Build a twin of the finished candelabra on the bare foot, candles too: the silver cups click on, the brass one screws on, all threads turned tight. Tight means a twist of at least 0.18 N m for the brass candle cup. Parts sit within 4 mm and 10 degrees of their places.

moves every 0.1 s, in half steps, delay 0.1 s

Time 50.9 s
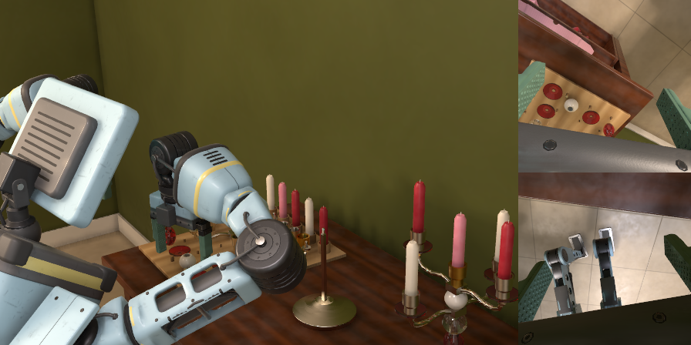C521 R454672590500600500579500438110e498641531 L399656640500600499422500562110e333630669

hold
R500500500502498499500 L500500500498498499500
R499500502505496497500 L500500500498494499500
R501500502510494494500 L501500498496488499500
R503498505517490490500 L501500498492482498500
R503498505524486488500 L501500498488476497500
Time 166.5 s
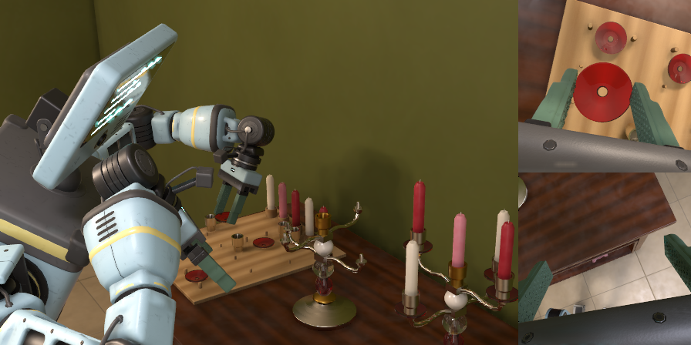C521 R477640520553582521536500407110e457638445 L470686670463590476445500584052e415642707

L576450436500480500500e573472469
L577456432500482500500
L577458432500484500500
L579458435499484498500
L579458435499482498500
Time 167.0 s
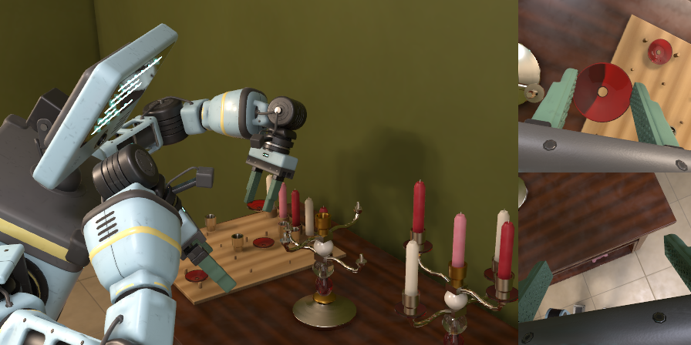C521 R477640520553582521536500407110e457637445 L491673652467590470432499573052e436635697

L577458434501482498500
L577458434500484500500e566466434
L579458435500484500500e562470428
L579456433501484498500e560476421
L577460434501482498500e557474414
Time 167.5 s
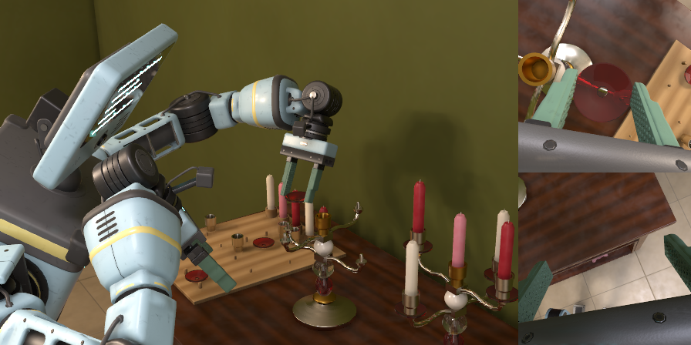C521 R477640520553582521536500407110e457637445 L513661633472590465421500561052e454628680

L579470435501478498500
L579482435501472498500
L573518440501474498500
L562552451501478498500
L542578468500482500500
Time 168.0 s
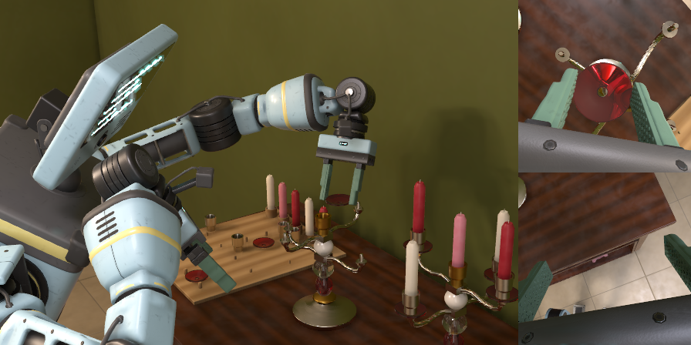C521 R477640520553582521536500407110e457638445 L533659616481590460410500543052e468625655

L523582486500484500500
L509566496501490498500
L501542502501494498500
L499520502
hold
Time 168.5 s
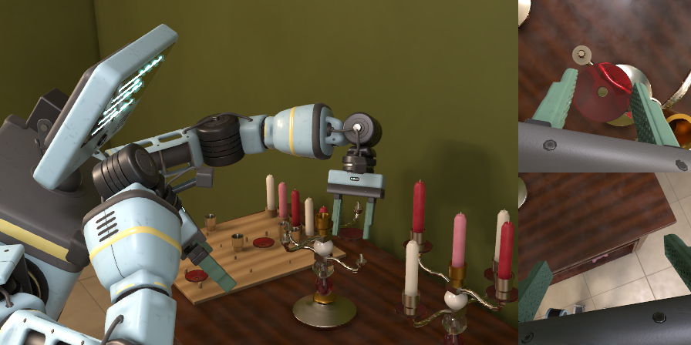C521 R477640521553582521536500407110e457638445 L537675613486590459406500533052e471633654

hold
hold
L503500488
L509500476
L514500456
L518502449
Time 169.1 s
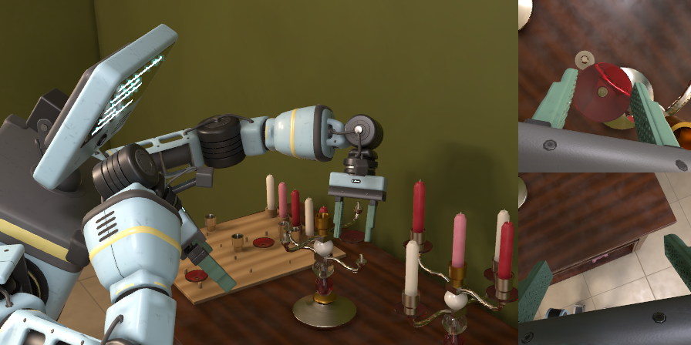C521 R477640521553582521536500407110e457638445 L538675610485590459406500533052e472634652

L515512463
L507522483
L503524497
L502522501
L500520500
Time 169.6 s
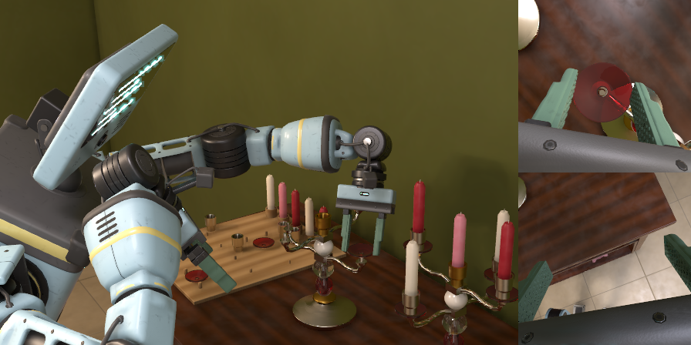C521 R477640520553582521536500407110e457638445 L541679602485590459406500533052e474636643

L500516500
L500508500
hold
L500502500
hold
L500502500500500500517
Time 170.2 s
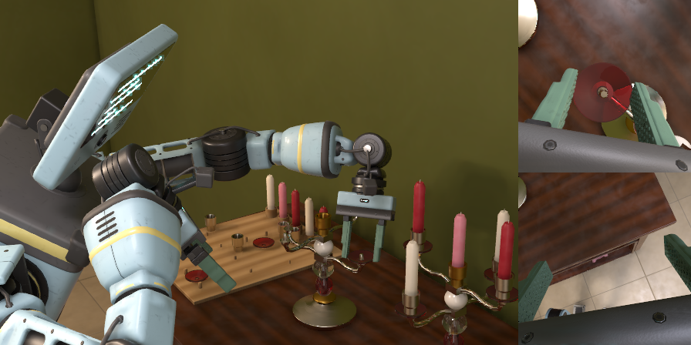C521 R477640520553582521536500407110e457638445 L541682602485590459406500533052e474637644

hold
hold
hold
L500498500
L499486502
L496472505500500500478
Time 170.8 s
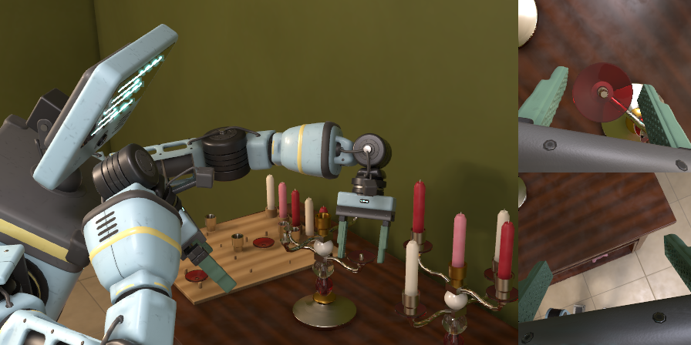C521 R477640520553582521536500407110e457638445 L541682602485590459406500533069e474638644

L486452519
L474434534
L466420548e472456561
L462420554e467454559
L455428562
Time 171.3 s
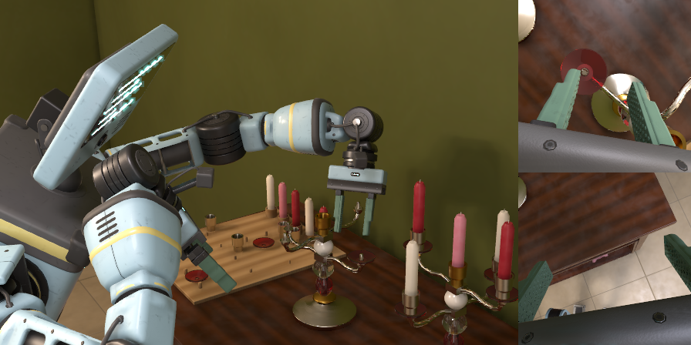C521 R477640521553582521536500407110e457638445 L535665611486590459406500533047e469627656

L449442571
L445472578
L441502583
L441530583
L445548578
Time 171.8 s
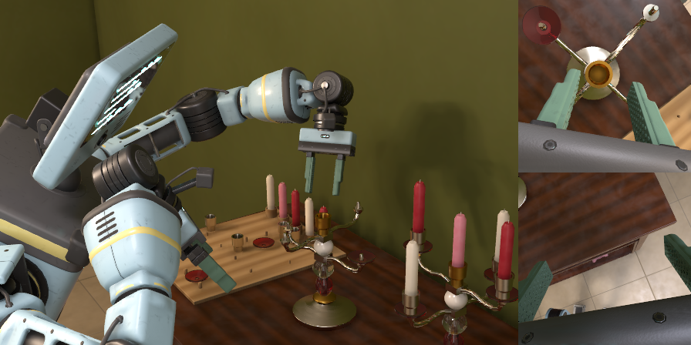C521 R477640520553582521536500407110e457638445 L522656629486590459406500533047e458625675

L446556574
L448558573e437526561
L448558575
L446556574
L446558574
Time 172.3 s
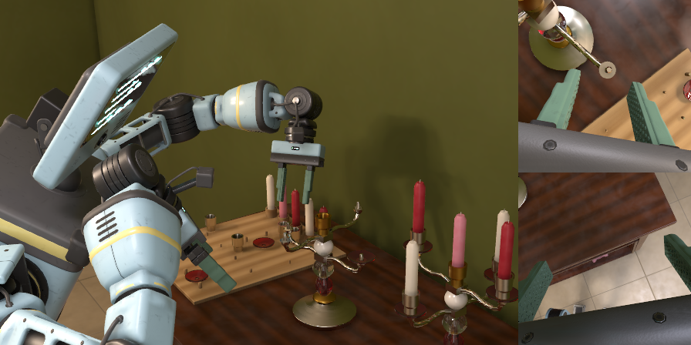C521 R477640520553582521536500407110e457638445 L507671650486590459406500533047e441633693

L448558575
L448558575
L446560574
L446558574
L445558576
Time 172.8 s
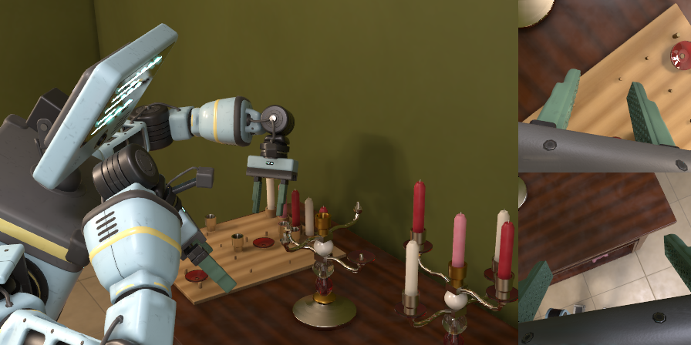C521 R477640520553582521536500407110e457638445 L493687671486590459406500533047e424641704

L448558575
L448558573
L449554569
L456546560
L469532543500500500500
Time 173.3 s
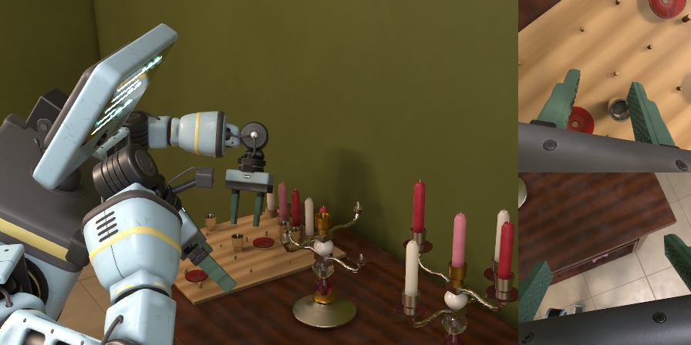C521 R477640520553582521536500407110e457638445 L478703691486590459406500533047e409646708

L482522528
L492510512
hold
hold
L500510500
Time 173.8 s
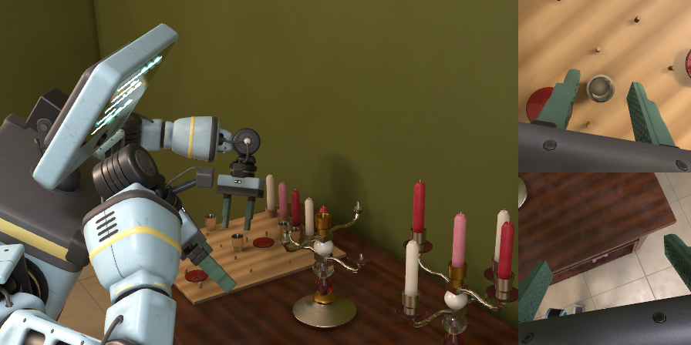C521 R477640520553582521536500407110e457638445 L474708698486590459406500533047e406647709

L502524501
L501538502
L502542501
L500536500
L500522500
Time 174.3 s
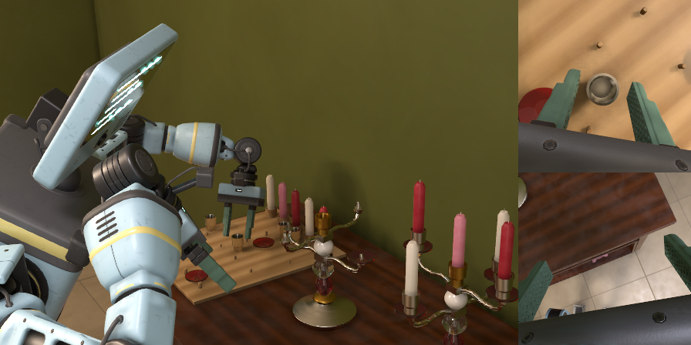C521 R477640520553582521536500407110e457638445 L474715698486590459406500533047e408648709

L500510500
L500504500
hold
L500500500500500500472
hold
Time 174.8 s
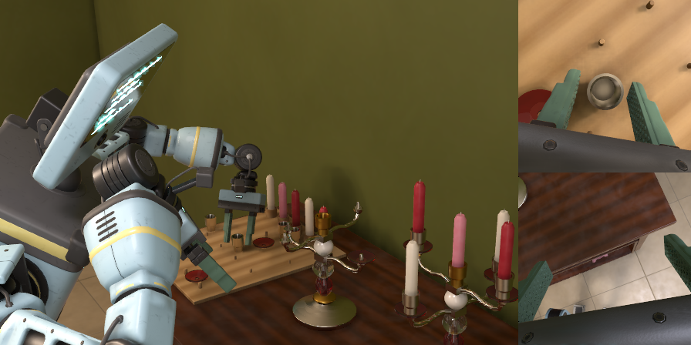C521 R477640520553582521536500407110e457638445 L474719698486590459406500533047e408649708

hold
hold
hold
hold
L501488498
L504472495
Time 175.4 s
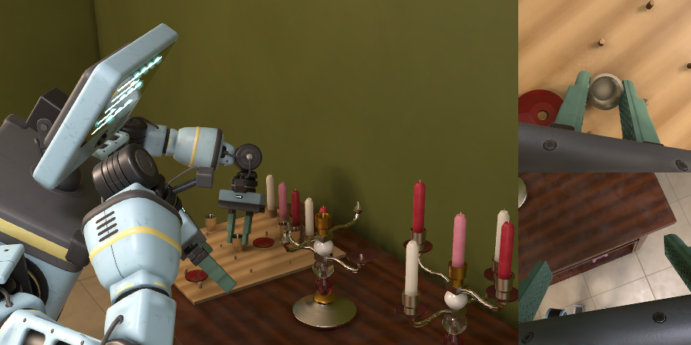C521 R477640520553582521536500407110e457638445 L474718698486590459406500533029e408649708

L516456480
L532444461
Re502500501 L543438444e531482494
L549436437
L551434436
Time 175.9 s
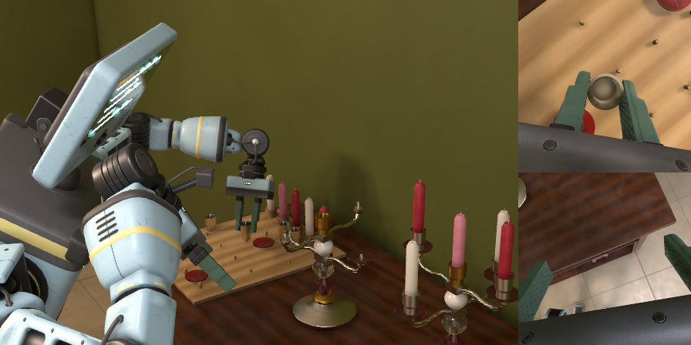C521 R477640520553582521536500407110e457638445 L481704688486590459406500533029e411646708

L552436434
L552436434
L552434434e555476480
L552434434e557472476
L549434435e556472470
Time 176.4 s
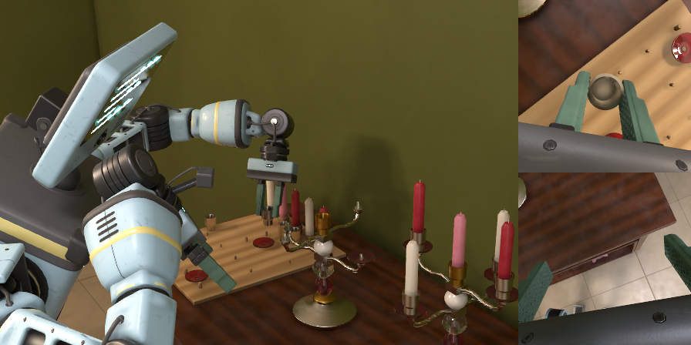C521 R477640520553582521536500407110e457638445 L497685668486590459406500533029e428640702

L549436435e557470466
L551436436
L552434434
L552434434
L550436433
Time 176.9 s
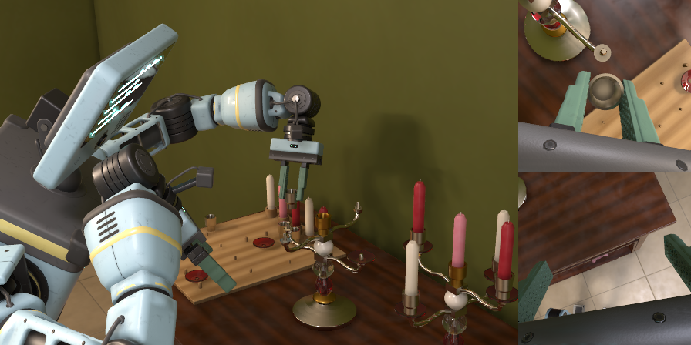C521 R477640520553582521536500407110e457638446 L509668652485590459406500533029e441633693

L550436433
L552444432
L558454427
L560478421e558476412
L562502420
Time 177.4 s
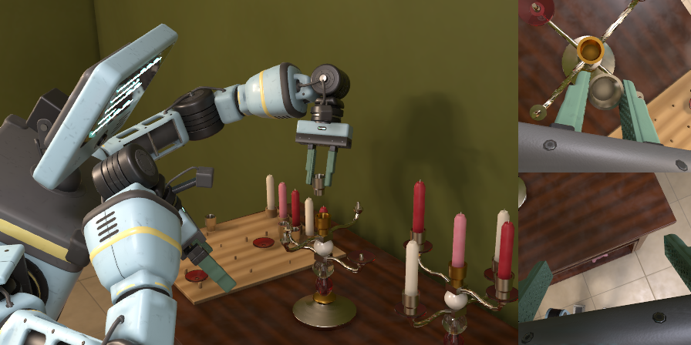C521 R477640520553582521536500407110e457638446 L524654632485590458406500533029e458625675

L558532425
L552556434
L542566447
L533566457
L523550471
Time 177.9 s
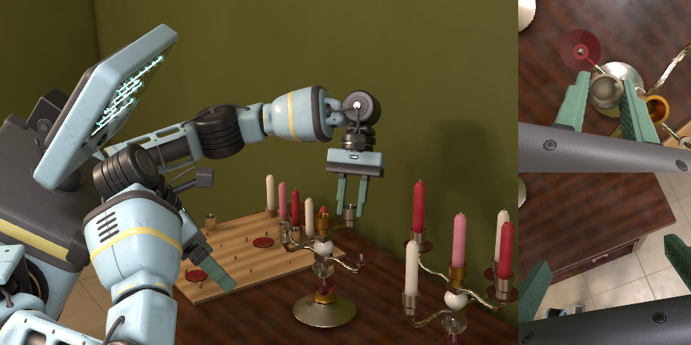C521 R477640520553582521536500407110e457638446 L538665614485590458406500533029e470628652

L515530483
L506514493
hold
hold
hold
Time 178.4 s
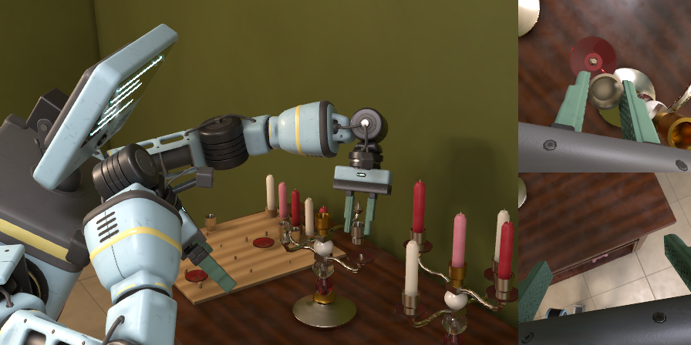C521 R477640520553582521536500407110e457638446 L540672611485590458406500533029e473632646

L502498492
L503500480
L503502466
L505506460
L504512472
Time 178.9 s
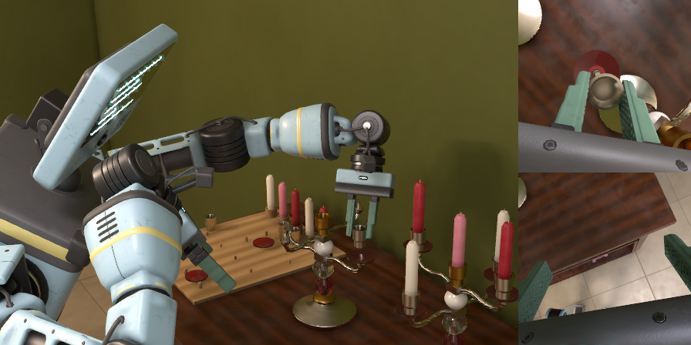C521 R477640520553582521536500407110e457638446 L541672605485590458406500533029e473632643

L503520490
L500520500
L500516500
hold
hold
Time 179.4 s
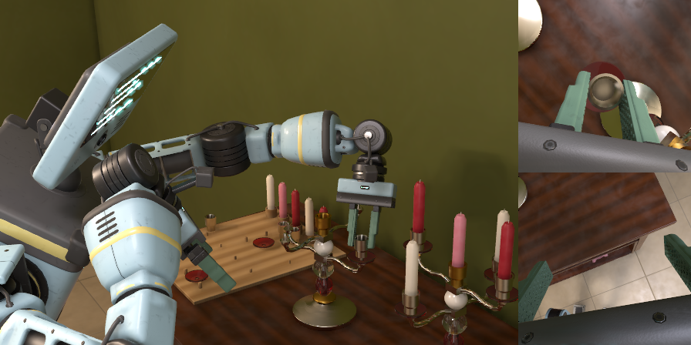C521 R477640520553582521536500407110e457638446 L541675603485590458406500533029e474634642

hold
L500508500502498501500
L500510500504498501500
L500512500504500501500
L500516500
L502522501
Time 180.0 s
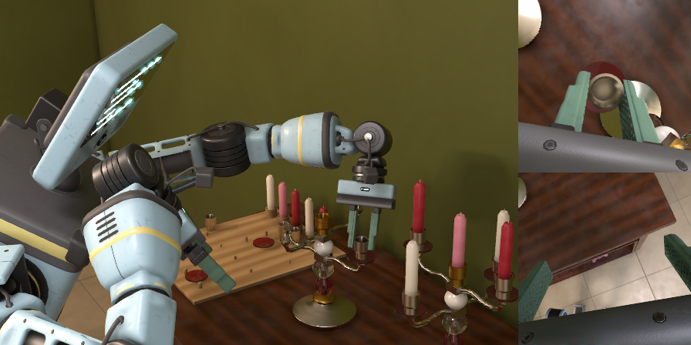C521 R477640520553582521536500407110e457638445 L541676603486590460405499532029e474634642

L502524501
hold
hold
L500510500
L502506501
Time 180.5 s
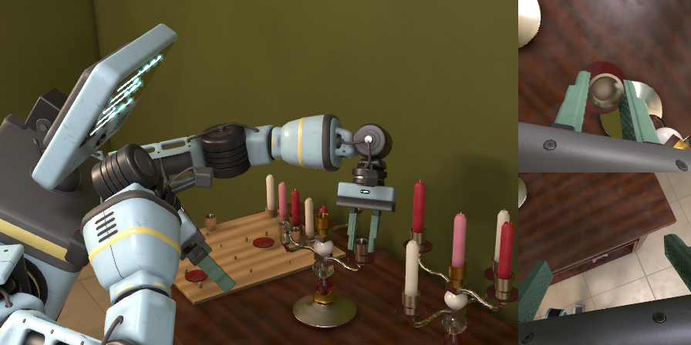C521 R477640520553582521536500407110e457638445 L541677603485590459405499532029e474635641

L502500501
L502496501
hold
hold
L500496500501500498518
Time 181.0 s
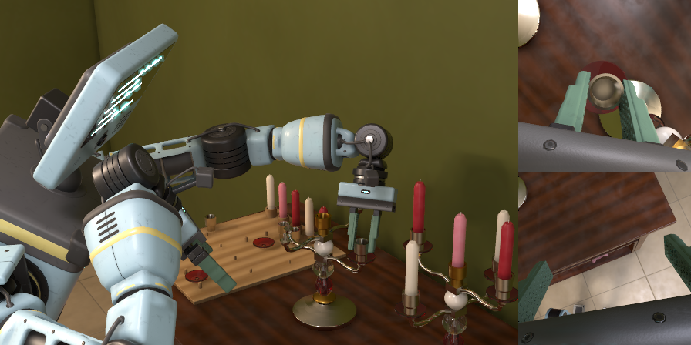C521 R477640520553582521536500407110e457638446 L541677603485590460405498532029e474635641

hold
hold
hold
L500494500
L499482502
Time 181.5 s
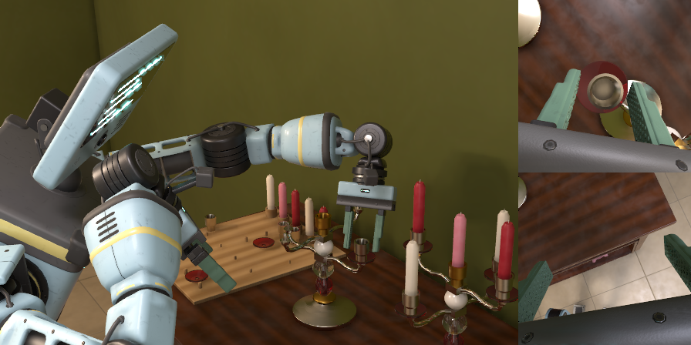C521 R477640520553582521536500407110e457638446 L541677603485591460405499532047e474635642

L496462507500500500522
L491440516
L483424532500498500500
L476420549500496500500
L467436566498494501500
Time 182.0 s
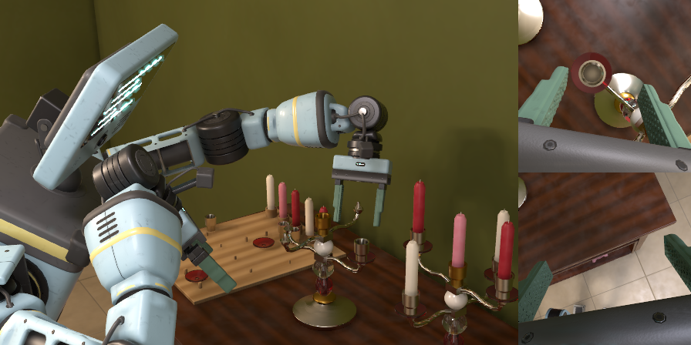C521 R477640520553582521536500407110e457638445 L539662608486591460405499531069e473628644

L459462578498494501500e462476591
L455496585500494500500
L456526583500494500500
L458548582
L459554580499496502500
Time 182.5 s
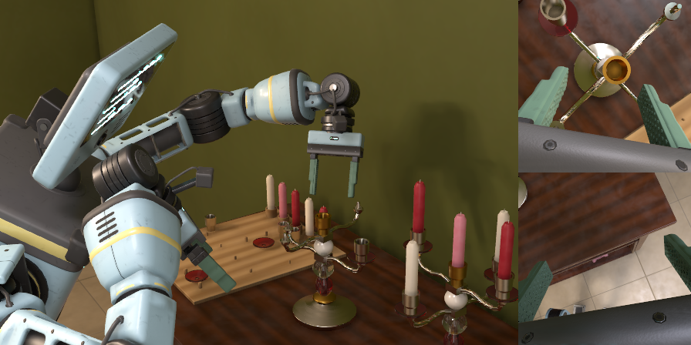C521 R477640520553582521536500407110e457638445 L528659630489590459403500526069e462625668

L459554580500496500500
L459554580498496499500
L457552579498496501500
L459554580499496502500
L459554580500496500500e448522546
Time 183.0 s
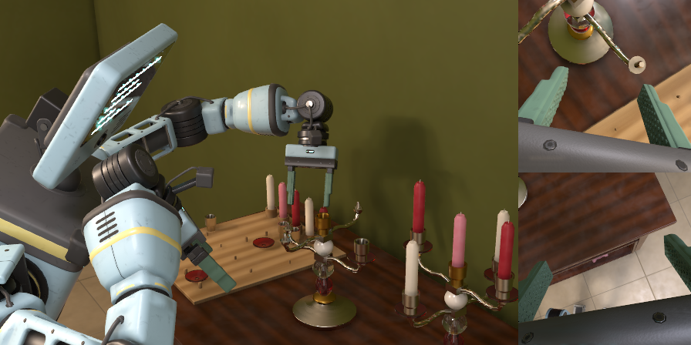C521 R477640520553582521536500407110e457638445 L516674652490590457402500522069e448633688

L459554580500496500500e442520542
L459552580500494500500e448520537
L457554579
L459554580500496500500
L459554580500496500500
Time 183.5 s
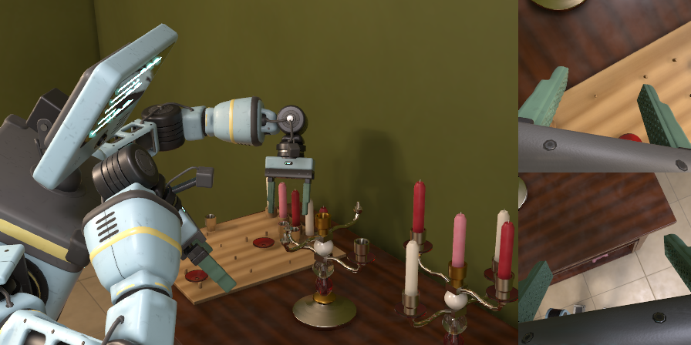C521 R477640520553582521536500407110e457638445 L505689674492590457402500518069e433640699

L459554580500496500500
L459554580500494500500
L460550574
L464546569500496500500
L472536555
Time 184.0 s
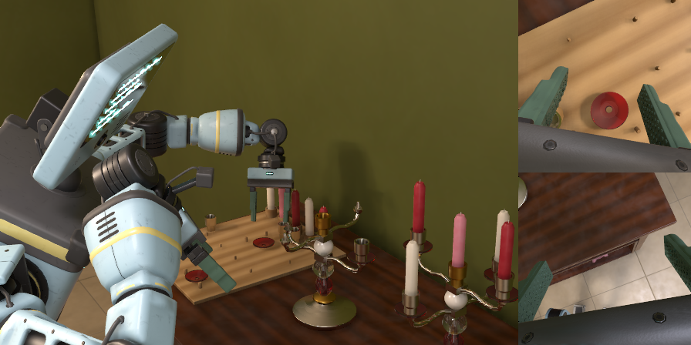C521 R477640520553582521536500407110e457638445 L494703695494590456401500514069e422645704

L480524536500498500500
L488514520
hold
hold
hold
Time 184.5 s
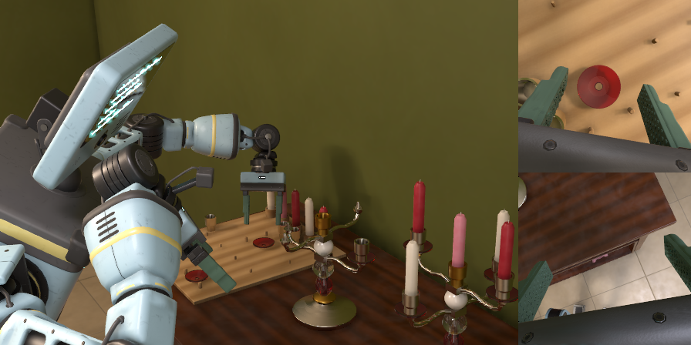C521 R477640520553582521536500407110e457638445 L491708703495590456401500512069e420647705

hold
L502508501
L502518501
L500536500
L500548500
L500546500e509508496
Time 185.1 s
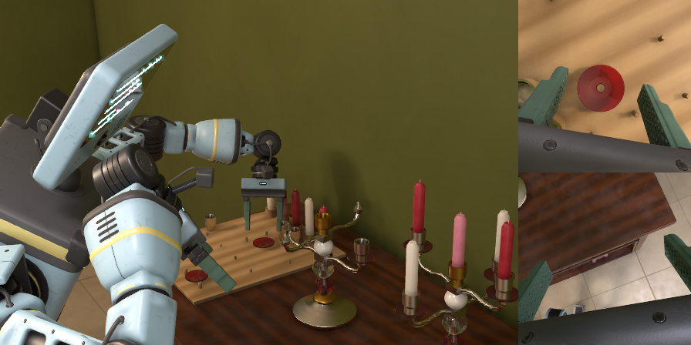C521 R477640520553582521536500407110e457638446 L491714703495590456401500513069e421648705

L500538500e509504496
L501526498
L500518500
hold
L500502500
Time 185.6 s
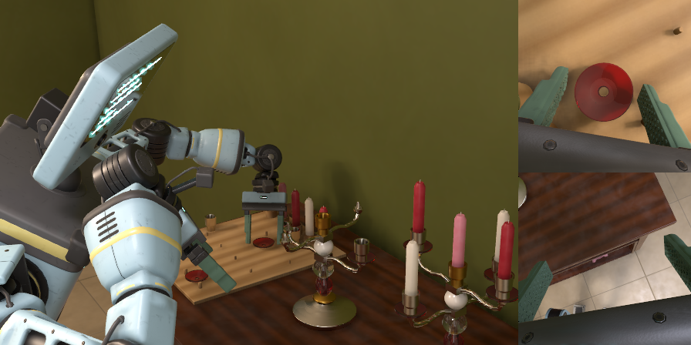C521 R477640520553582521536500407110e457638445 L491722702495590456401500512069e423650704

L500500500502500501478
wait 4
L500500500500500500493
hold
hold
L500488500
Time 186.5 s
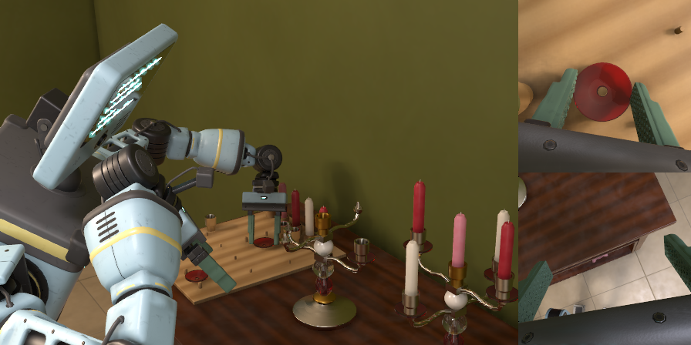C521 R477640520553582521536500407110e457638445 L491722702495590457401500512053e423650704

L499470496
L503446482
L505428466
L507414452
L507408444
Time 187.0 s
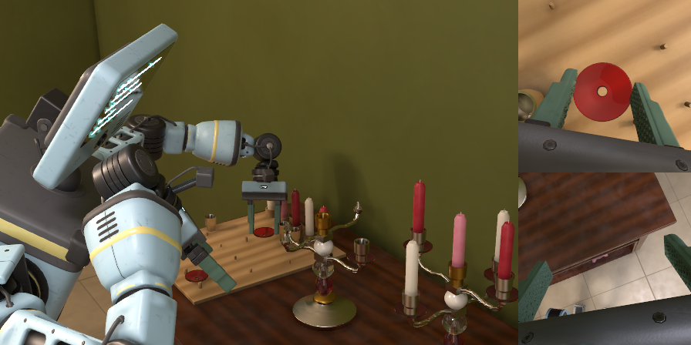C521 R477640520553582521536500407110e457638445 L491711699495590457401500512053e420647705

L508412436
L507418429
L510428420e509478498
L512438412e516480494
Re502500501 L514450404e523482492
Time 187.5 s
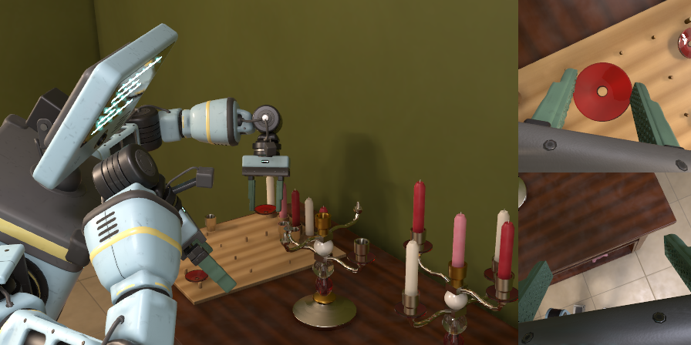C521 R477640520553582521536500407110e457638445 L493688680495590457401500512053e419642706

L514460400e530484488
L514462398e531482486
L514462398
L514464398
L512462397
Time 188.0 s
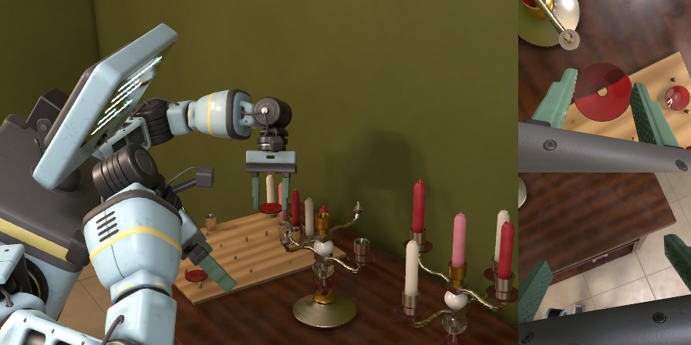C521 R477640520553582521536500407110e457638445 L497676653494590457401500513053e427637702

L512462397
L514462398e550468464
L513466404
L511470416
L509478440498498499500
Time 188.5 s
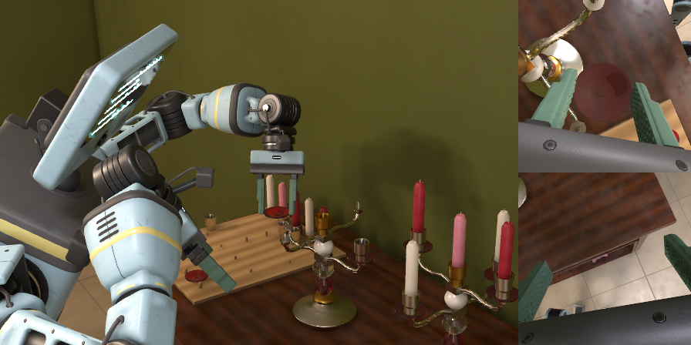C521 R477640520553582521536500407110e457638445 L500666625494590457401499513053e441630693

L506486464
L502494484
hold
L500500500
hold
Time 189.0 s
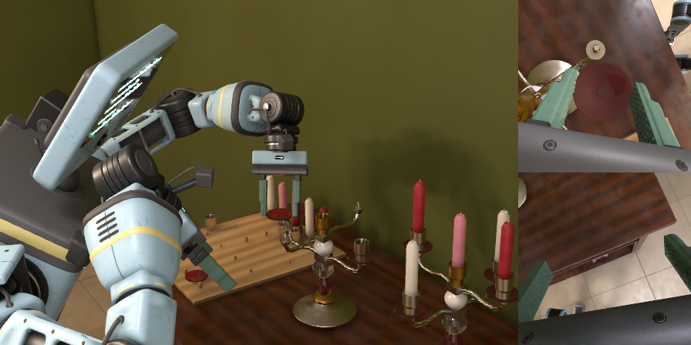C521 R477640520553582521536500407110e457638445 L501663616494590456401500512053e446628689

L501500498
L501500488
L505500474
L510500457
L513502446501500498500
L509512459e521492477
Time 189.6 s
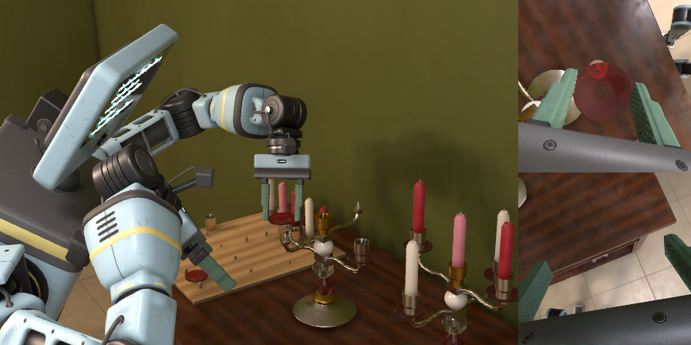C521 R477640520553582521536500407110e457638445 L502663609494590456401500512053e449627686

L503520482
L501522496
L500522500
L500520500
L500518500
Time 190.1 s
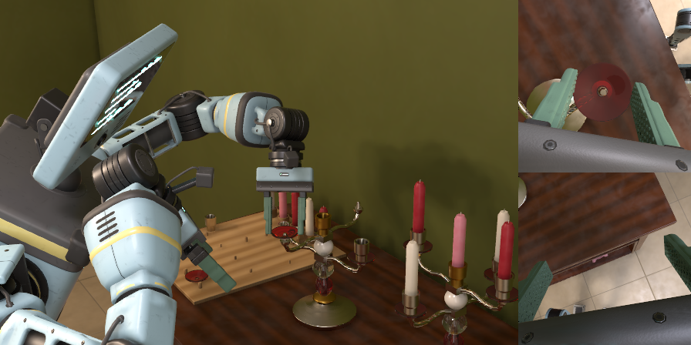C521 R477640521553582521536500407110e457638445 L503668604495590456401500512053e452628683

hold
hold
L500502500500502500516
hold
hold
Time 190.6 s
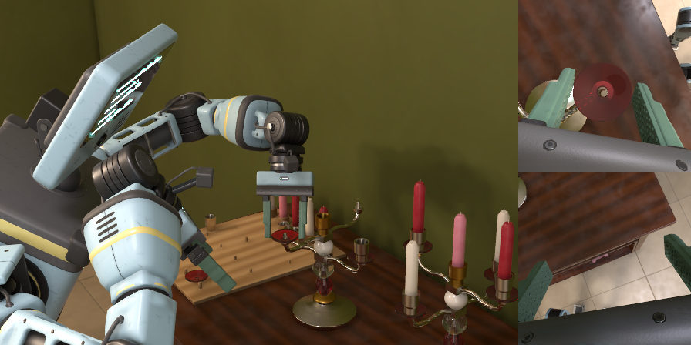C521 R477640520553582521536500407110e457638445 L503670604495590456401500513064e452629683

hold
L500498500
L499488502
L500476506500498500478
L500466521500490500500
L499464539500480500500
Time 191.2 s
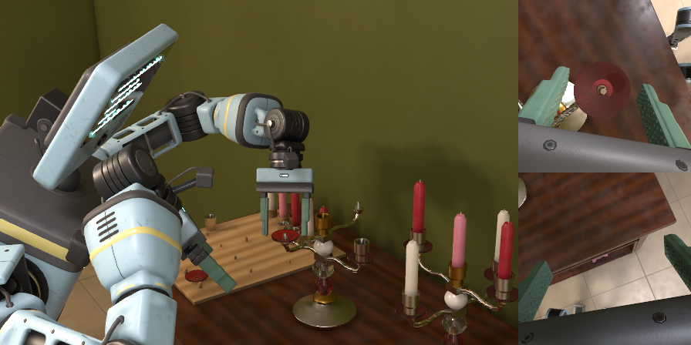C521 R477640520553582521536500407110e457638445 L503667605495590456401500512060e451628683

L500488558500472500500
L500518573500466500500
L500534581500464500500e443518548
L499536585500464500500e439516545
L498536587500464500500
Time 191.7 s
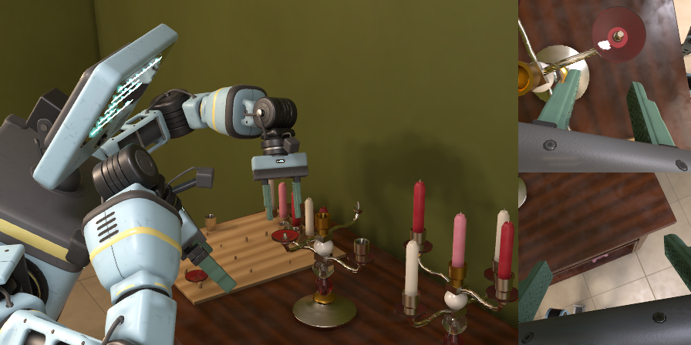C521 R477640520553582521536500407110e457638445 L504667622507590456401500485047e440630693

L500538589500464500500
L499538591500464500500
L498538589502466501500
L498538589502466501500
L500538589500464500500
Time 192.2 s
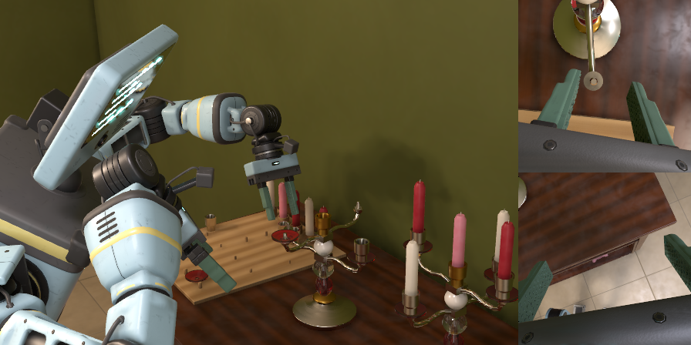C521 R477640521553582521536500407110e457638445 L504677646521590461412500453047e424637703

L500538589500464500500
L497538591500464500500
L497538591500464500500
L498536589500464500500
L500536589502464501500
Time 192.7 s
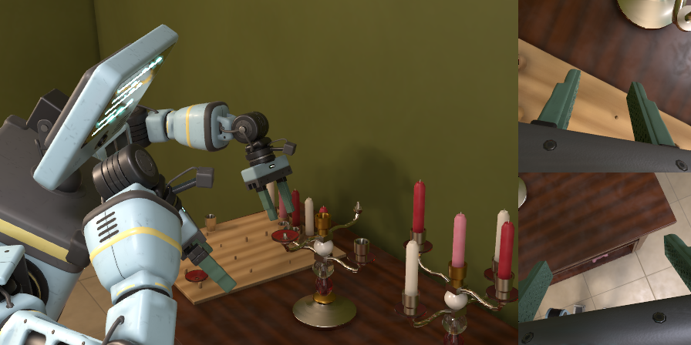C521 R477640520553582521536500407110e457638445 L503687671533590470433500426047e411643708

L499538591502464501500
L497538591500466500500
L495538590500466500500
L497536591502464501500
L498536589502464501500
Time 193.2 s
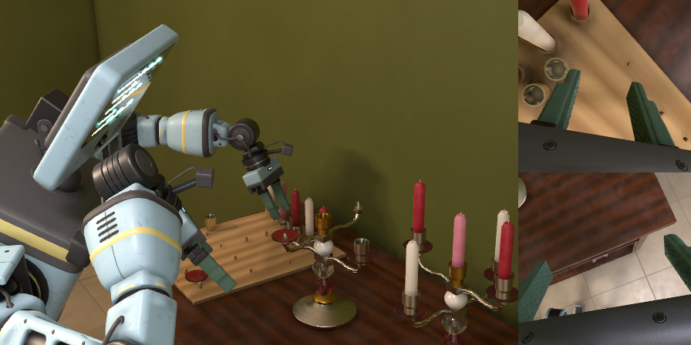C521 R477640520553582521536500407110e457638445 L503698696540590482461499408047e404646709

L496534574501470498500
L496530553501476498500
L498526535500482500500
L500520521502490501500
L499512510502496501500
